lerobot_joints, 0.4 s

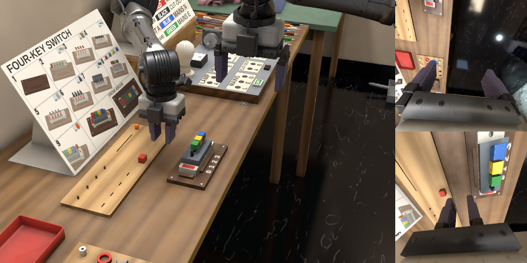R joints 4 39 -35 108 34 -87 39, 352 -270 897, 0 0 -100, 0 100 0, 25. L joints 70 11 -80 94 71 -97 80, 477 -39 1141, 0 0 -100, 0 100 0, 94. Torso joints 552. Base. Camera 1263 150 1528, -80 -29 -53, -35 94 0
{"right_j1.pos": 4.3, "right_j2.pos": 39.5, "right_j3.pos": -35.4, "right_j4.pos": 108.3, "right_j5.pos": 34.3, "right_j6.pos": -87.2, "right_j7.pos": 38.7, "right_grip.pos": 27, "left_j1.pos": 69.9, "left_j2.pos": 11.0, "left_j3.pos": -80.3, "left_j4.pos": 94.1, "left_j5.pos": 70.6, "left_j6.pos": -96.8, "left_j7.pos": 80.2, "left_grip.pos": 100, "t1.pos": 551.7, "forward.pos": 0.0, "left.pos": 0.0, "turn_left.pos": 0.0}

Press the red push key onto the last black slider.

{"right_j1.pos": 4.2, "right_j2.pos": 43.1, "right_j3.pos": -32.7, "right_j4.pos": 103.0, "right_j5.pos": 38.4, "right_j6.pos": -82.3, "right_j7.pos": 32.9, "right_grip.pos": 27, "left_j1.pos": 69.9, "left_j2.pos": 11.0, "left_j3.pos": -80.3, "left_j4.pos": 94.1, "left_j5.pos": 70.6, "left_j6.pos": -96.8, "left_j7.pos": 80.2, "left_grip.pos": 100, "t1.pos": 551.7, "forward.pos": -0.1, "left.pos": 0.0, "turn_left.pos": 0.0}
